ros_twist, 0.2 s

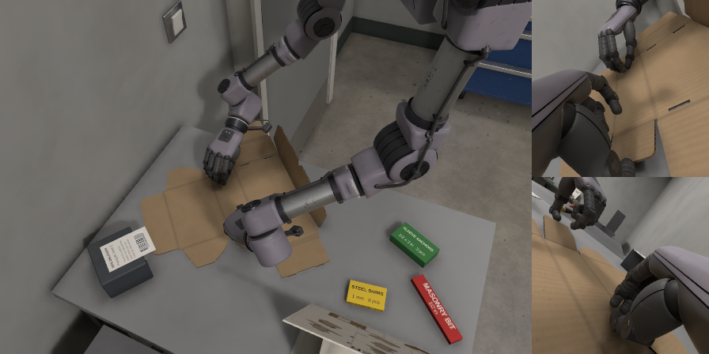R 421 -102 17, 30 41 -86, 51 69 51, 4, tips 14 41 121, 22 60 125, 5 60 126, -12 61 122, -31 62 110. L 393 99 32, 8 -21 -97, -33 92 -22, 34, tips 12 -11 110, 24 -77 109, 5 -43 75, -11 -40 66, -27 -38 59. Base. Camera 424 706 1012, -9 -62 -78, -98 21 -5

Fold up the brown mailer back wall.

right_twist: {linear: {x: 0.000, y: 0.000, z: 0.000}, angular: {x: 0.00, y: 0.00, z: 0.00}}
right_gripper: {position: 0.046}
right_thumb: {thumb_x: 0.006, thumb_y: -0.003, thumb_z: 0.001}
right_index: {index_x: 0.000, index_y: 0.000, index_z: 0.000}
right_middle: {middle_x: 0.000, middle_y: 0.000, middle_z: 0.000}
right_ring: {ring_x: 0.000, ring_y: 0.000, ring_z: 0.000}
right_little: {little_x: 0.000, little_y: 0.000, little_z: 0.000}
left_twist: {linear: {x: 0.005, y: -0.051, z: 0.061}, angular: {x: 0.00, y: 0.00, z: 0.00}}
left_gripper: {position: 0.025}
left_thumb: {thumb_x: 0.002, thumb_y: -0.005, thumb_z: -0.005}
left_index: {index_x: 0.000, index_y: 0.000, index_z: 0.000}
left_middle: {middle_x: 0.000, middle_y: 0.000, middle_z: 0.000}
left_ring: {ring_x: 0.000, ring_y: 0.000, ring_z: 0.000}
left_little: {little_x: 0.000, little_y: 0.000, little_z: 0.000}
cmd_vel: {linear: {x: 0.000, y: 0.000}, angular: {z: 0.00}}
